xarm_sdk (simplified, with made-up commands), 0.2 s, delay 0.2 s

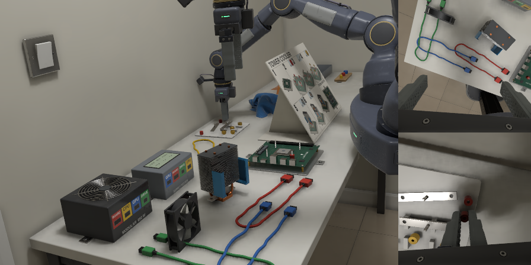R 591 -419 31, 0 0 -100, -1 -100 0, 11. L 444 302 343, 0 0 -100, 0 -100 0, 110. Base. Camera 320 1186 500, 22 -93 -31, -98 -20 -10
right.set_servo_cartesian([591.4, -418.7, 31.0, 179.8, -0.3, -0.8])
right.set_gripper_position(88)
left.set_servo_cartesian([443.8, 301.8, 342.7, -179.9, 0.1, 0.0])
left.set_gripper_position(850)
base.move(0.0, 0.0, 0.0)

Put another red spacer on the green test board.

right.set_servo_cartesian([584.4, -379.2, 80.7, 179.9, -0.2, -0.8])
right.set_gripper_position(61)
left.set_servo_cartesian([443.4, 301.9, 342.9, -179.9, 0.1, 0.0])
base.move(-0.1, 0.1, 0.0)
